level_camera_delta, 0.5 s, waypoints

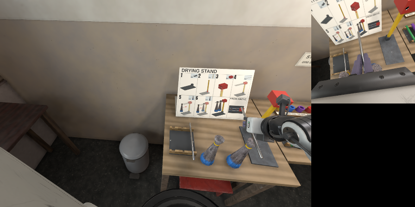R 350 429 312, 9 76 64, 99 0 -14, 7. Base. Camera 685, 0 71 70, 100 0 0

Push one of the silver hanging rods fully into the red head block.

R680498466500501499493 B500500500
